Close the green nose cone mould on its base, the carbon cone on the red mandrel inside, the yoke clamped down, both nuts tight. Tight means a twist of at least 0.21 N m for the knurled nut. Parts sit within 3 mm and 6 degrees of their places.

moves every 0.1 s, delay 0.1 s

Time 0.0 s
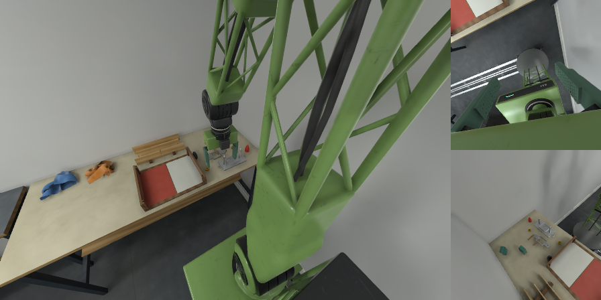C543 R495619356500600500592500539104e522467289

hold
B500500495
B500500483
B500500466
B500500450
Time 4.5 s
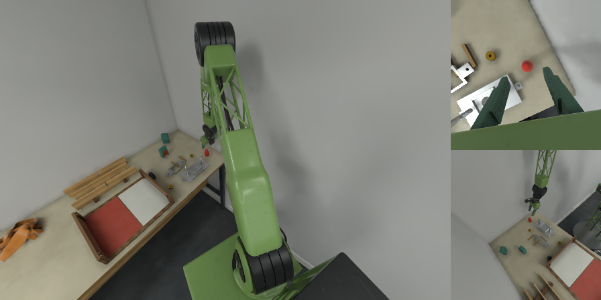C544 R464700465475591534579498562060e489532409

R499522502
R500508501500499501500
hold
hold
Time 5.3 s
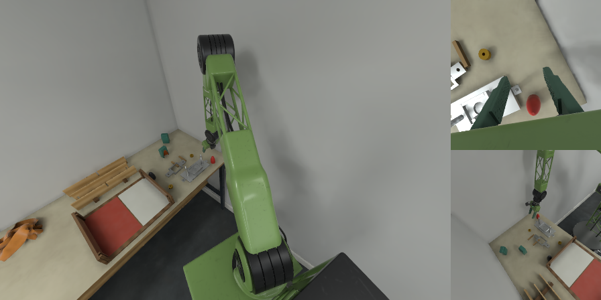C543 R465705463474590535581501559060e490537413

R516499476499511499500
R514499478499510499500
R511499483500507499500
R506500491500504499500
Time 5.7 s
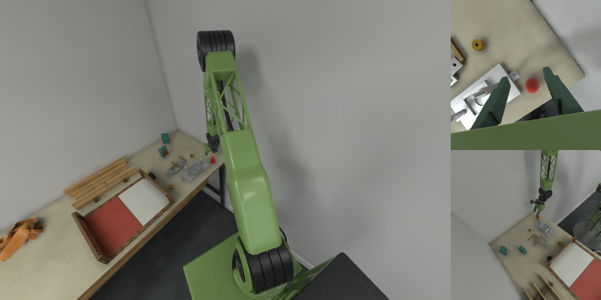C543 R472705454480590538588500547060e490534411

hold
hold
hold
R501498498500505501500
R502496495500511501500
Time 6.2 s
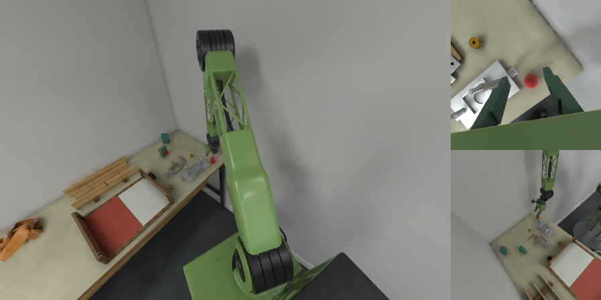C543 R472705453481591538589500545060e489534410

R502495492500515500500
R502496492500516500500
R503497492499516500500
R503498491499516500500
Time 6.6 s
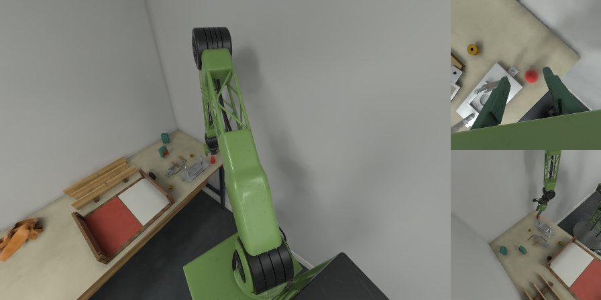C543 R473703450489590541597501525060e485531407

R503501491500516499500
R503504493500515499500
R502506496500513499500
R502506498500511500500
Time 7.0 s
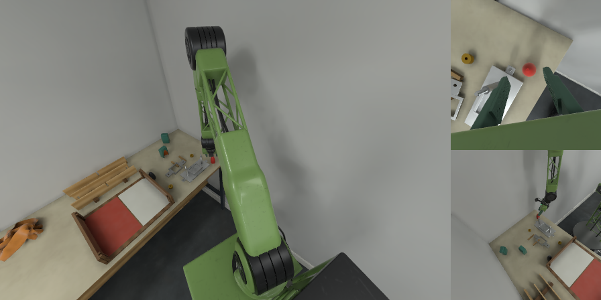C543 R474704447499591542600500502060e480532406

R501504499500506500500
hold
hold
hold
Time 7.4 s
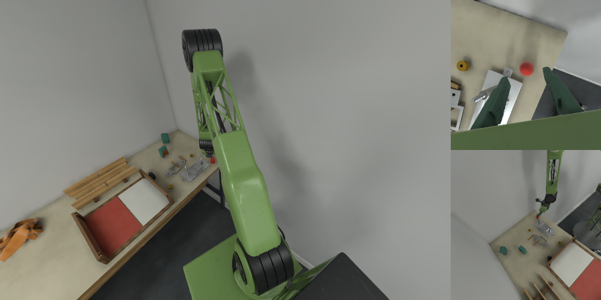C543 R475705446502591542600500495060e478533406

R500511504
R500521508
R500528510
R501526508500501500485
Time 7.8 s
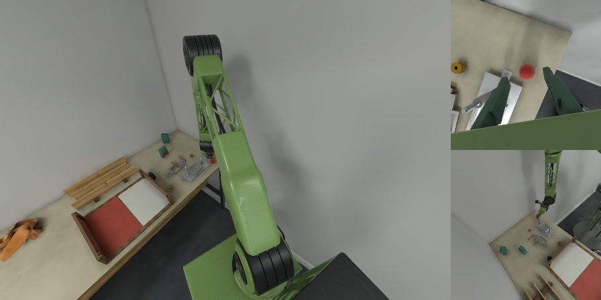C544 R475713449502591542600500495060e477540411

R501519507
R500514505
R500510503
R500509502
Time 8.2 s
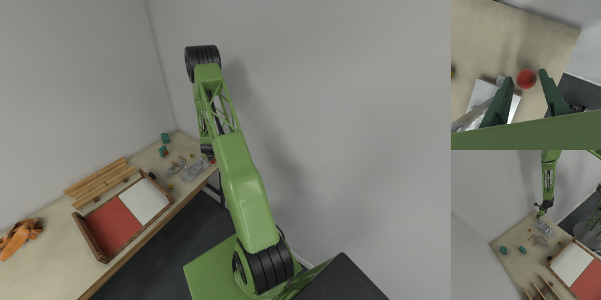C543 R475719451502591542600500494045e476547416

R500505502
hold
R500500500500500500460
R500500500500500500460
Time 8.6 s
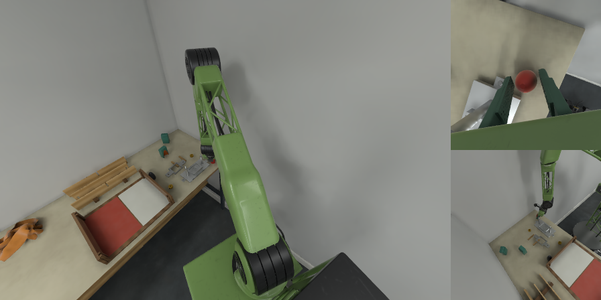C543 R475721452502591542600500494045e476548417

R500500500500500500460
R500500500500500500467
R500500500
hold
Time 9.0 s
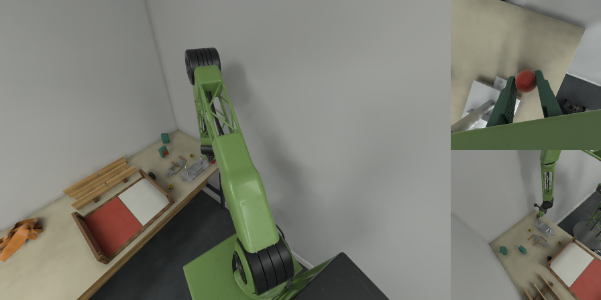C543 R475721452502591542600500494032e476548417

R500497500
R500487500501498500500
R500475500501496500500
R498461500503492501500
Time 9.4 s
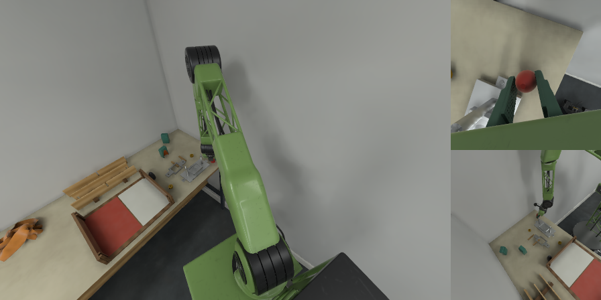C543 R475715452501590543600500497032e478543414

R496453500504489501500
R493449497505486501500
R488449495505485501500
R480454490505484501500
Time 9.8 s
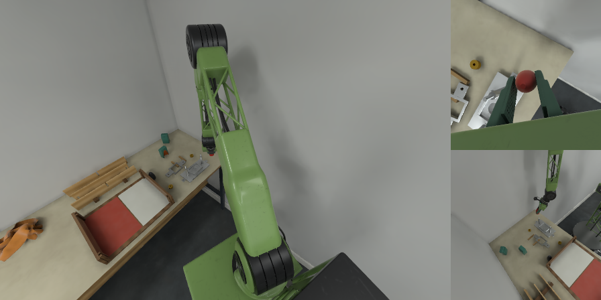C543 R472694451491587548599501516032e484525402

R473460485504483500500
R468473480502483500500
R464486478501482499500
R462500476500482499500
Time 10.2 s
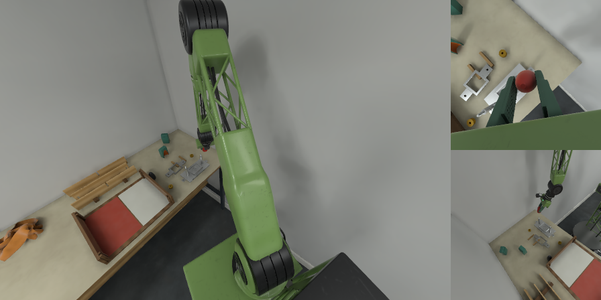C543 R459682443479585548591499541032e481515390

R463511475498482498500
R469525478497483498500
R475538482496483497500
R484547487495484497500
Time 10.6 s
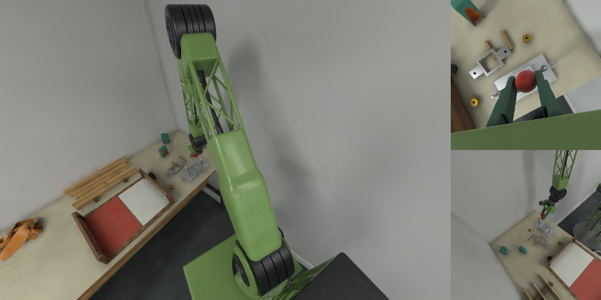C543 R445692433471588539578498563032e471522393

R490549491494485497500
R496543495496489498500
R499533498498494499500
R500517498499497500500
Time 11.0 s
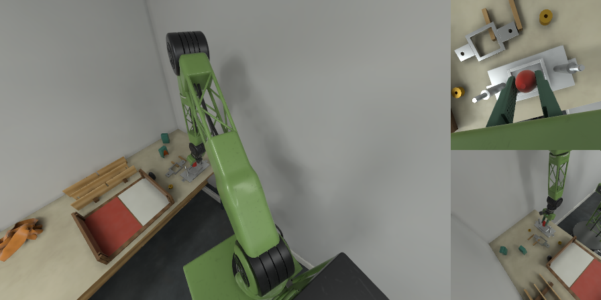C544 R442709431469591529567499574032e467534402

R500506499
R500500500
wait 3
R500507501
R501514501
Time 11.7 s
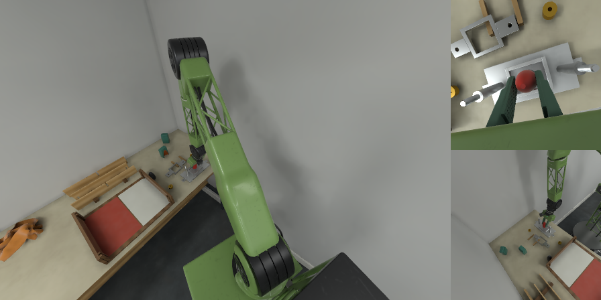C543 R442712431468591528566500575032e466540406

R501514501
R501510500
R500507499
R499507500
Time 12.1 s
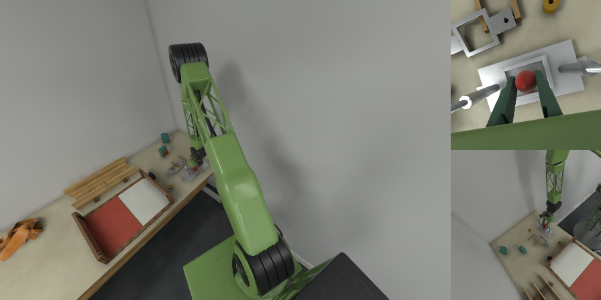C543 R443717431468591528566500575032e464544409

R500505500
hold
hold
R500500500
hold
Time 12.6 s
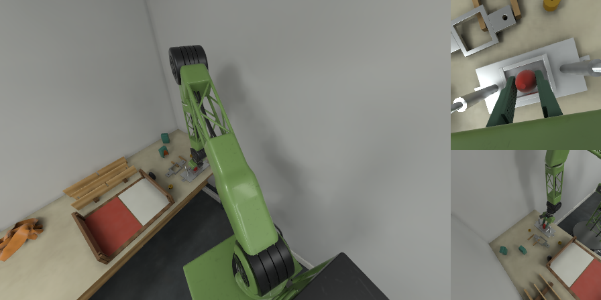C543 R443718431468591528566500575032e464545410

hold
hold
R500500500500500500515
R500500500500500500512
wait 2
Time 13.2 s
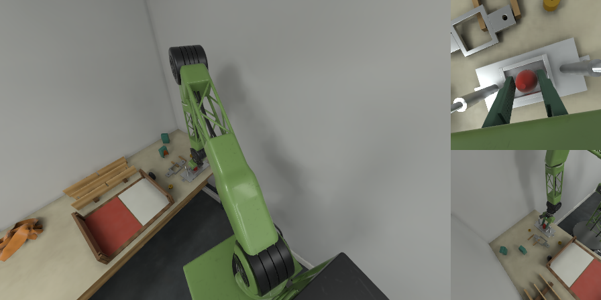C543 R443718431468591528566500575044e464545410

R500495500
R500481500
R500467500501498497500
R501459500504491492500
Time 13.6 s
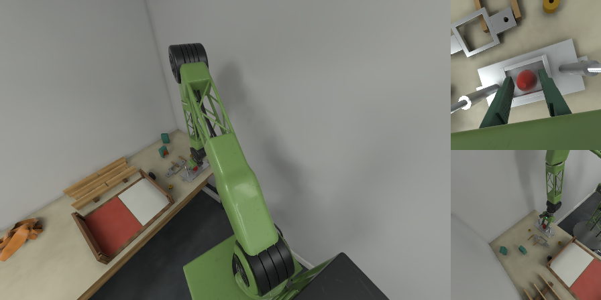C544 R443713431469591528565499576044e466538405

R500457500506485487500
R498457500506483486500
R492459498504482487500
R483464497502481488500
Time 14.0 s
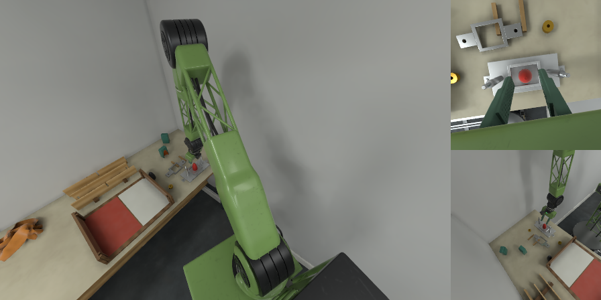C543 R442697431477593530550485586044e467524393

R474470496501480489521
R466482494499479491500
R461492492497478492500
R459502492495478492500
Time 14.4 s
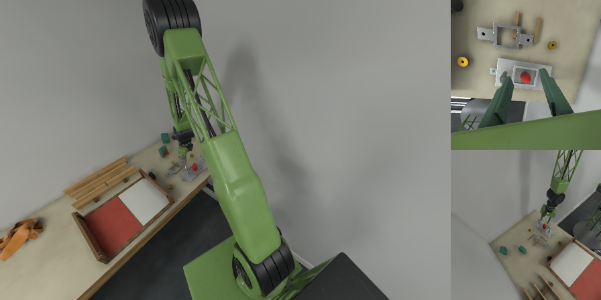C543 R430684428484596524515478596059e460515379

R460508491494478493500
R462512492494479495500
R464513492493481497500
R466513492493482498500
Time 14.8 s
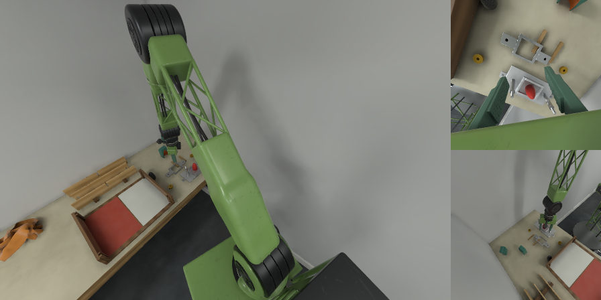C544 R415687425488598513485485598065e452519378

R465514492492481500500
R463514491491480502500
R460515490490479505500
R459517490489478507500
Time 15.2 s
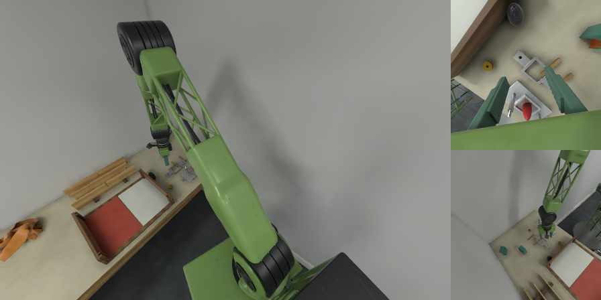C543 R398693421487599496455498589065e440530382

R459518491489478509500
R459519490489479512500
R466519491490482513500
R475519494492485512500
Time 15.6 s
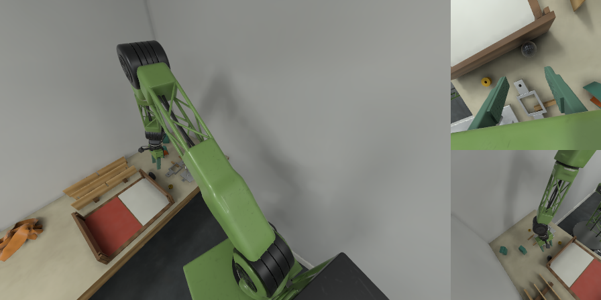C543 R380701416478594474429503570065e433544388

R486513496495491508500
R495506498
hold
hold
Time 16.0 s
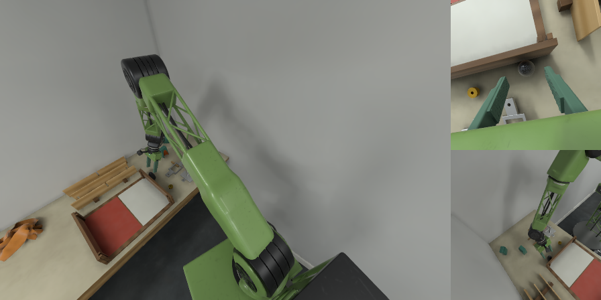C543 R375705415473590466421500562065e431549391

hold
hold
R498511497
R496522494
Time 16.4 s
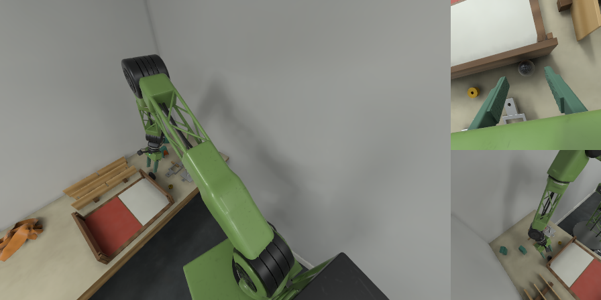C543 R375706415473590466421500562065e430550392

R494528492
R494526492500500500486
R496520494
R497515496
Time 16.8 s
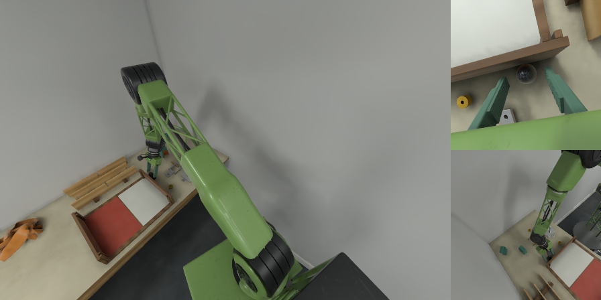C543 R373717411473590466421500562057e425558393

R498510497
R498509497500500500484
R499506499
hold
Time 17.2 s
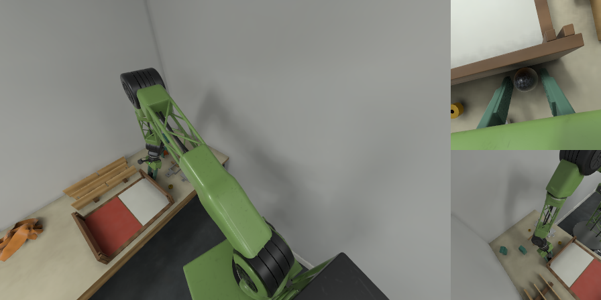C544 R372721410473590466421500562041e424561393

R500500500
R500498500
R501489501501502498493
R504479502504505495500
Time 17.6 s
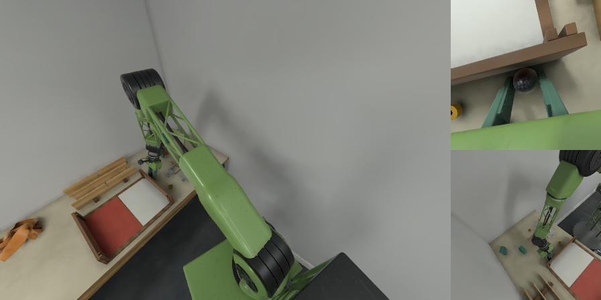C543 R372721410473590466422500562040e424559393

R513473505507510491504
R523473507509515489500
R530476510510518489500
R533479511510519489500
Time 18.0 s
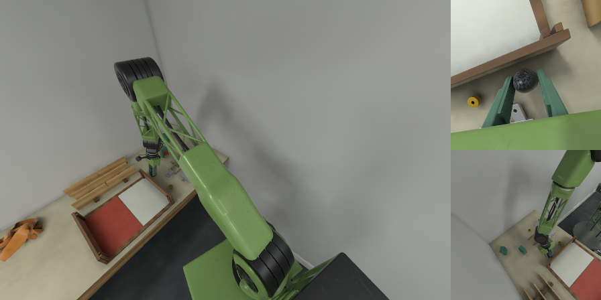C543 R379710413480596480434502575040e428545385

R535482511510519491500
R536484511510520493500
R537485510509521496500
R536486511509520498500
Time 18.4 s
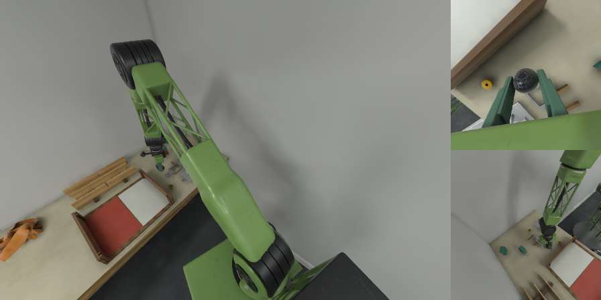C543 R392703417487599496455498589040e434536382

R534487510508519500500
R531489509506518502500
R532489509506519503500
R538487511506522506500
